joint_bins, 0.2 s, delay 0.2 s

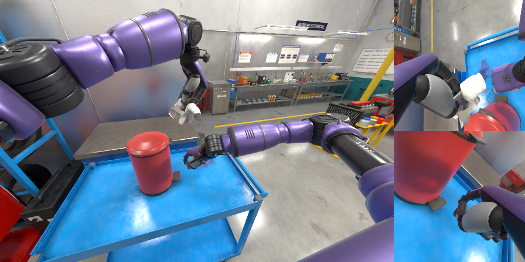R joints 88 43 -102 117 -135 66 -104, 723 -188 1095, -1 -1 -100, 98 19 -1, 0, tips 57 136 165, 51 193 212, 9 70 112, -17 65 103, -38 66 96. L joints 113 -12 -83 47 88 -88 -2, 807 -162 1514, 7 43 -90, -56 77 32, 3, tips 27 -63 217, 36 -94 219, 6 -91 219, -22 -88 213, -48 -91 191. Torso joints 689. Camera 124 -25 1753, 84 -24 -49, -28 -96 0

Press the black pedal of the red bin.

120 120 126 122 118 126 135 0 128 128 128 128 128 128 128 128 128 128 128 128 128 128 128 128 128 128 128 128 128 128 0 128 128 128 128 128 128 128 128 128 128 128 128 128 128 128 128
